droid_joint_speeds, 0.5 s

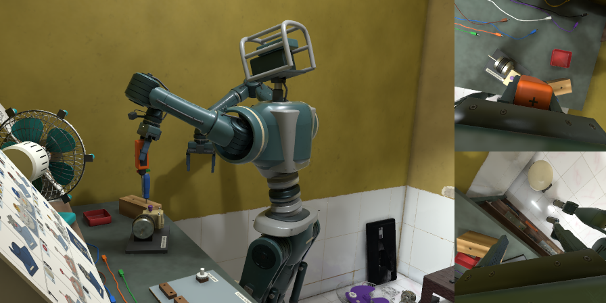R joints 120 19 -128 106 -67 58 -50, 423 -78 1037, 1 1 -100, -86 -50 -1, 95. L joints 124 39 -119 106 -84 88 -56, 468 232 1137, 16 31 -94, 89 -45 0, 42. Torso joints 483. Base. Camera -603 1240 1440, 55 -81 -19, -83 -56 3

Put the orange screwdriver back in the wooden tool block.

[0.00, 0.00, 0.00, 0.00, 0.00, 0.00, 0.00, 0.13, -0.35, -0.73, 0.03, -1.29, 0.17, 0.12, -0.05, 0.71, -0.002, 0.000, 0.000, 0.000]
